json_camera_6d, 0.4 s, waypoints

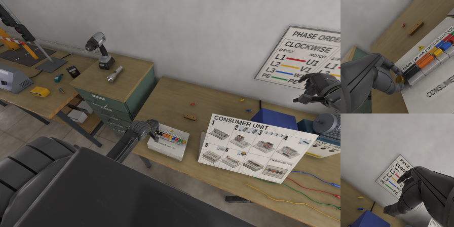R 452 -82 439, 17 15 97, 33 -94 9, 42, tips 13 2 104, 13 77 105, 5 37 63, -8 34 56, -18 33 50. L -85 101 720, 0 57 82, -37 76 -53, 6, tips 9 -25 105, 17 -51 106, 6 -38 58, -8 -34 53, -18 -34 47. Base. Head 22 55. Camera 1506, 0 -57 -82
{"right": {"position": [0.452, -0.082, 0.439], "rotation": [-0.928, -0.306, 0.211, 0.331, -0.940, 0.089], "gripper": 0.042, "thumb": [0.013, 0.002, 0.104], "index": [0.013, 0.077, 0.105], "middle": [0.005, 0.037, 0.063], "ring": [-0.008, 0.034, 0.056], "little": [-0.018, 0.033, 0.050]}, "left": {"position": [-0.085, 0.101, 0.720], "rotation": [0.931, 0.300, -0.209, -0.365, 0.763, -0.534], "gripper": 0.006, "thumb": [0.009, -0.025, 0.105], "index": [0.017, -0.051, 0.106], "middle": [0.006, -0.038, 0.058], "ring": [-0.008, -0.034, 0.053], "little": [-0.018, -0.034, 0.047]}, "base": [0.000, 0.000, 0.000], "head": [0.383, 0.960]}

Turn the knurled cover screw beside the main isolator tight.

{"right": {"position": [0.452, -0.082, 0.439], "rotation": [-0.928, -0.306, 0.212, 0.330, -0.940, 0.089], "gripper": 0.042, "thumb": [0.013, 0.003, 0.105], "index": [0.013, 0.077, 0.105], "middle": [0.005, 0.037, 0.063], "ring": [-0.008, 0.034, 0.056], "little": [-0.018, 0.033, 0.051]}, "left": {"position": [-0.086, 0.101, 0.720], "rotation": [0.931, 0.300, -0.209, -0.366, 0.762, -0.534], "gripper": 0.000, "thumb": [0.005, -0.035, 0.103], "index": [0.021, -0.042, 0.103], "middle": [0.006, -0.038, 0.057], "ring": [-0.008, -0.034, 0.053], "little": [-0.018, -0.034, 0.047]}, "base": [0.000, 0.000, 0.000], "head": [0.383, 0.960]}
